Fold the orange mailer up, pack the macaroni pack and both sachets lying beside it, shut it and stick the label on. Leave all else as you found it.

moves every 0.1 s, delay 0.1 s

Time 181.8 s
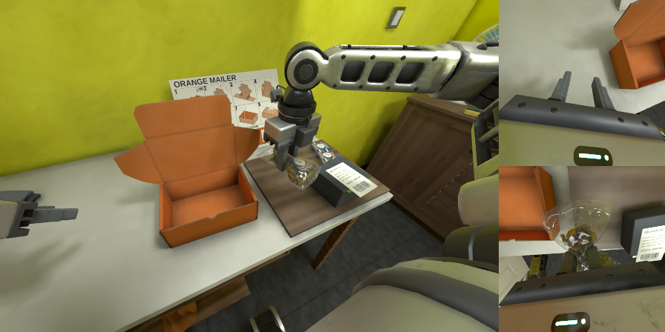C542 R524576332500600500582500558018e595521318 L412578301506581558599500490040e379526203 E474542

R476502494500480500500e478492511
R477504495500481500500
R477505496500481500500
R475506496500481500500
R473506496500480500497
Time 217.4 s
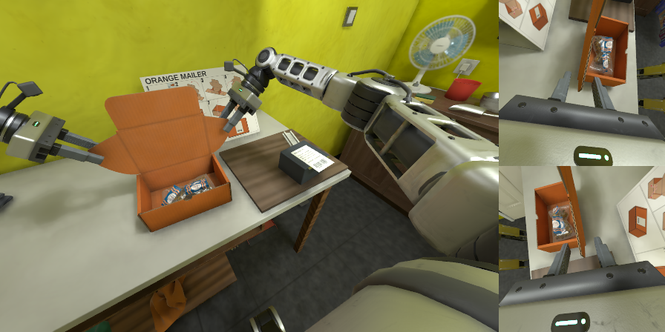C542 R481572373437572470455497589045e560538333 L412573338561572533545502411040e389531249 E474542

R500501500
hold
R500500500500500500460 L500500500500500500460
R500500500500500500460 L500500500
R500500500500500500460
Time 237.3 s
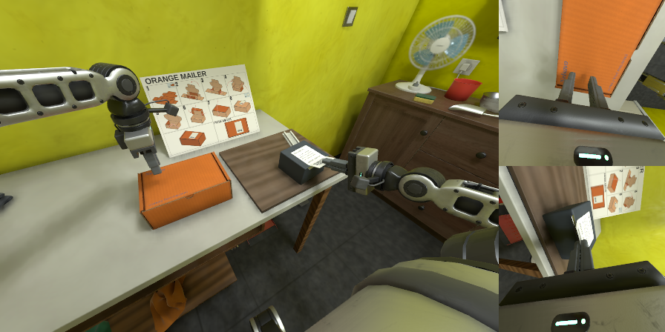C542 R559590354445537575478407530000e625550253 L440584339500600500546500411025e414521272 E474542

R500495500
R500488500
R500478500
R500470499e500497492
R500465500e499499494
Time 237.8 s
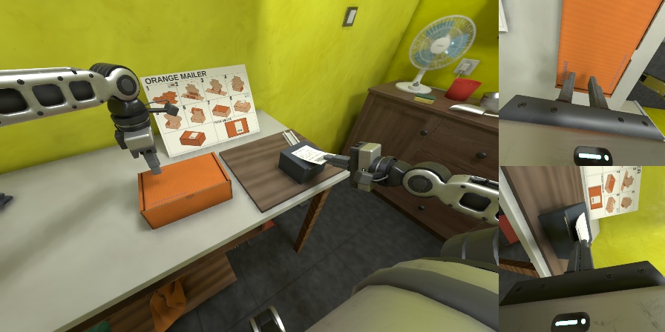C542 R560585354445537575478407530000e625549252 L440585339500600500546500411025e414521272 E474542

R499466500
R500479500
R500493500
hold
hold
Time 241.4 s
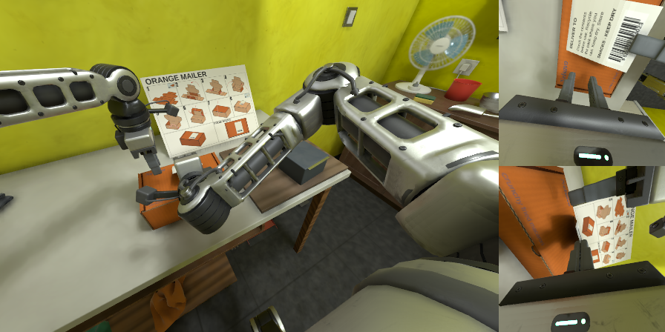C542 R463583336457537582483407533000e538535332 L440585339500600500546500411025e414521272 E474542

R503520495 L522506511
R502514496 L532508516
R501506498 L534509517
L528511514
L520516510
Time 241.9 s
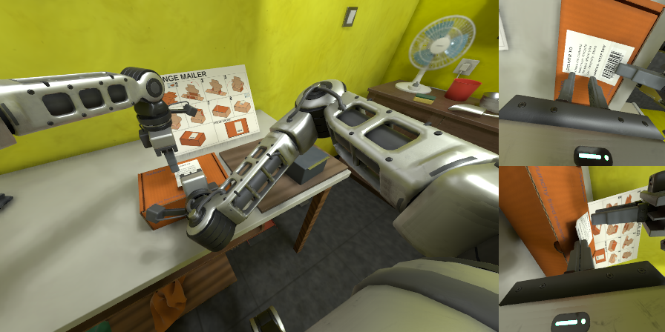C542 R464590335457537582483407533000e537539332 L452588345500600499546499411025e425525278 E474542

L511517506
L504515503
L500509501
hold
hold
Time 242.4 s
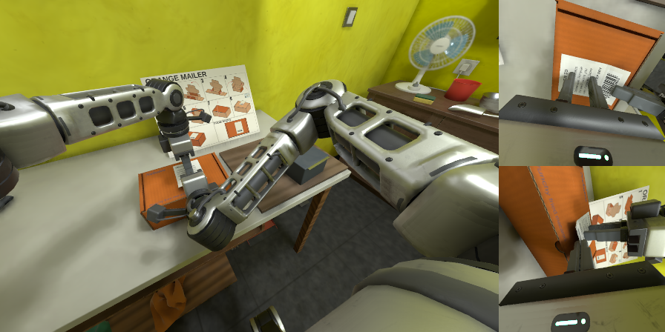C542 R464591335457538582482408534000e537539332 L457594348500600500546499411026e431530281 E474542

hold
R500497500501500501514
hold
hold
hold
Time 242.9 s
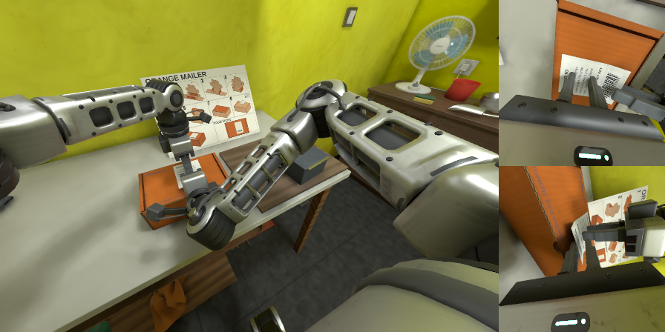C542 R464590335457537582483407533014e537539332 L457594348500600500546500411025e431530281 E474542

R501500499e497497499
R502497497
R503492492500500500536
R507486485
R511483485500498499500 L500503500
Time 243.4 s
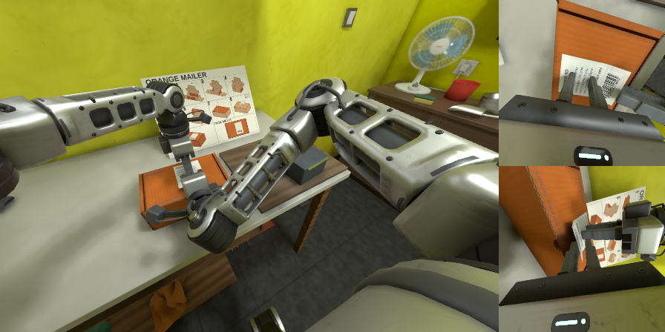C542 R465589333457537582483407533022e537538332 L457594348500600500546500411025e431530281 E474542

R517485505500493499500 L501496498
R524488526500488500500 L503489494e495488497
R532490532500486500500 L508486485
R536491527499486500500 L512491477
R539492520499487500500e589497476 L509501480
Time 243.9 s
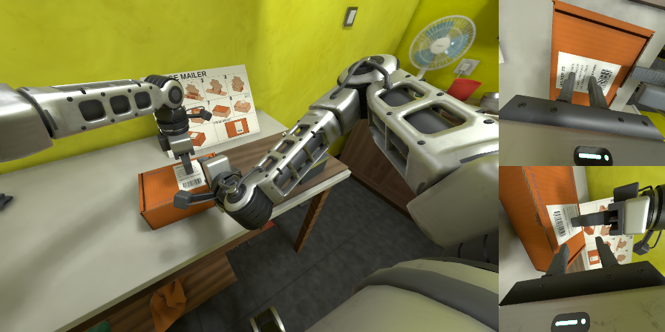C542 R475581337445537575478407530050e559529333 L459591345500600500546500411025e429525280 E474542

R539492513500488500500e582502468 L506509487
R526495507 L503513494
R509498502500497501500 L501512498
L499509499
L499500500
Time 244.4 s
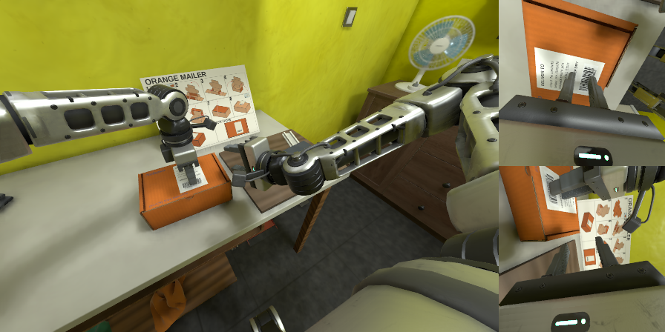C542 R490578344434537565473407526050e591528322 L462594339500600500546500411025e425525279 E474542

L495482497
L489464494e489479491
L476464486e477477484
L464476479500500500534e466481477
L457484475e462486473
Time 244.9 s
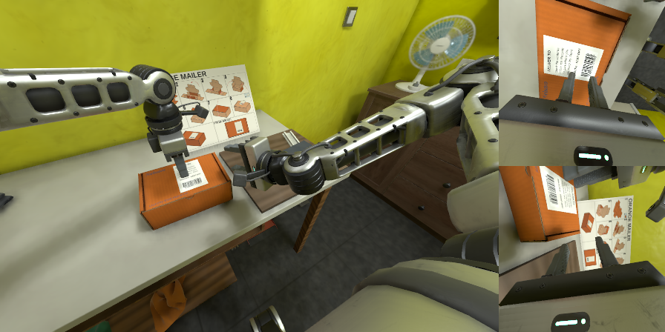C542 R490578344434537565474407526050e591528322 L457583336500600500546500411025e419519275 E474542

L456487474e464490471
L456487474e466492469
L459488476e471494470
L475492485
hold
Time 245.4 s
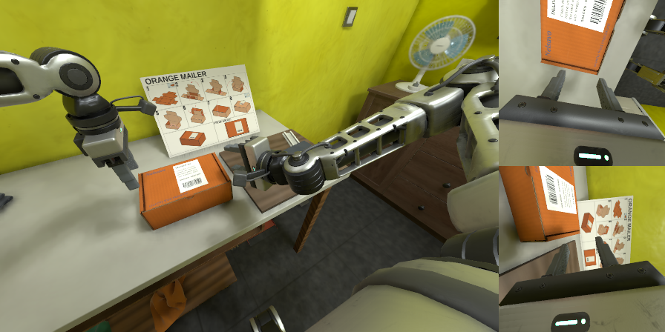C542 R490578344434537565473407526050e591528322 L433575321500600501547500411059e399513257 E474542

L500500500
hold
hold
hold
hold
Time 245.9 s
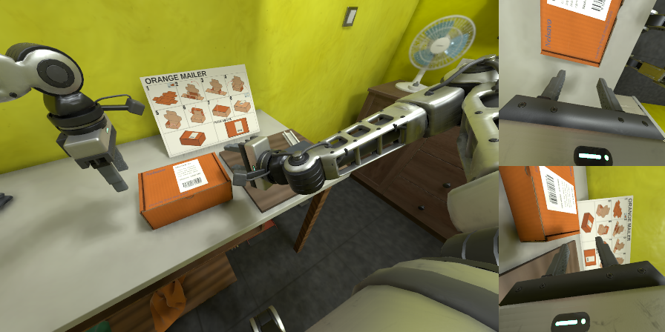C542 R490578344434537565474407526050e591528322 L432575321500600500546500411059e399513257 E474542

hold
hold
hold
hold
hold
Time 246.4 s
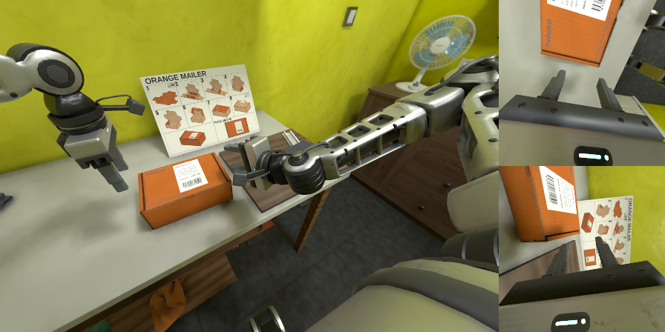C542 R490578344434537565474407526050e591528322 L432575321500600500546500411059e399513257 E474542

hold
hold
hold
hold
hold
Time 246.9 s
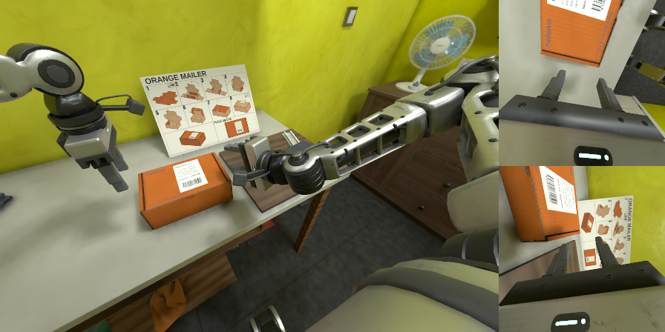C542 R490578344434537565474407526050e591528322 L432575321500600500546500411059e399513257 E474542

done
